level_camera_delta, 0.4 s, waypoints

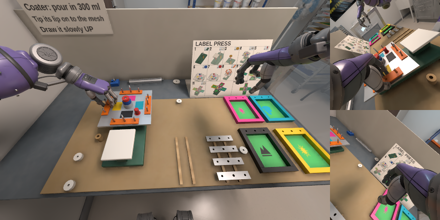R 285 237 316, 0 100 0, -30 1 96, 39, tips 15 20 124, 24 74 125, 6 73 125, -10 40 66. L -250 348 328, 3 100 3, -100 3 -4, 21, tips 16 -29 124, 24 -65 125, 6 -65 125, -10 -43 56. Base. Head -3 50. Camera 465, 0 76 65, 100 0 0

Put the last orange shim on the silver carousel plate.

R513518493500503500500t500500500i500499500m500500500r500500500 L500500500500500500498t500501500i500499500m500499500r500500500 B500500500
